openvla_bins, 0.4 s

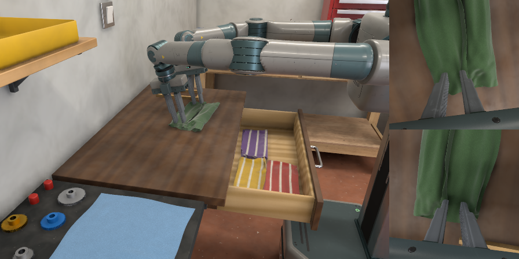R 13 -123 1364, 20 93 31, -92 8 37, 22. L -57 -39 1194, 24 86 45, 92 -5 -38, 22. Base. Camera 1333, 1 -89 -45

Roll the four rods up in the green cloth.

118 123 127 132 123 141 44 119 124 126 131 121 141 44 128 128 128
